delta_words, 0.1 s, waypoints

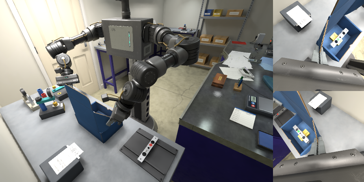R -383 418 580, 21 76 -61, -94 -1 -33, 2. L -137 439 399, -58 81 4, 8 1 100, 2. Base. Camera 597, -2 56 83, 100 3 0

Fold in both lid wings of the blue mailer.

R right 9 away 2 cw 9 close 2 L right 1 down 1 away 10 tipaway 1 ccw 9 close 2 B500500500
